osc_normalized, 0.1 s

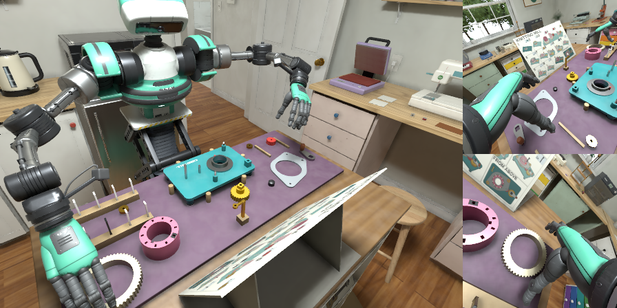R 645 -425 64, 1 1 -100, 100 9 1, 96, tips 15 -34 108, 21 127 109, 4 128 111, -13 127 108, -29 119 90. L 521 252 179, 0 -47 -88, -88 41 -22, 96, tips 15 12 123, 21 -106 124, 4 -106 125, -13 -107 122, -28 -104 102. Base. Camera 1005 -380 558, -64 52 -57, 61 79 4

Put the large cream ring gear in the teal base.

[0.011, 0.043, -0.027, 0.000, 0.000, 0.000, -1.00, -0.006, 0.007, 0.007, 0.000, -0.012, 0.004, 0.000, -0.010, 0.005, 0.000, -0.004, 0.006, 0.000, 0.000, 0.000, 0.000, 0.000, 0.000, 0.000, 0.000, 0.000, -1.00, 0.000, 0.000, 0.000, 0.000, 0.000, 0.000, 0.000, 0.000, 0.000, 0.000, 0.000, 0.000, 0.000, 0.000, 0.000, 0.000, 0.000, 0.000]
